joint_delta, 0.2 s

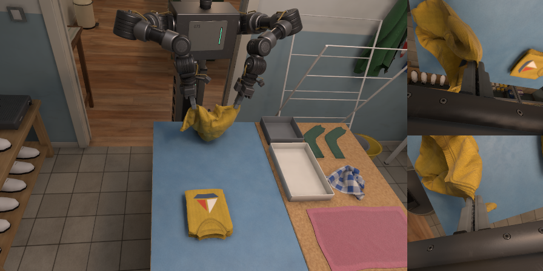R joints 116 32 -111 106 -63 14 92, 553 -181 1091, 15 22 -96, 96 -28 9, 2. L joints 116 9 -116 87 -50 24 79, 585 18 1093, 9 -28 -95, 99 -9 12, 2. Torso joints 779. Base. Camera 1533 -527 1889, -67 29 -68, 29 95 11

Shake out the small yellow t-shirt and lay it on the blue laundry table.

R541509515510486512450501 L536504500486492533443499 B500500500
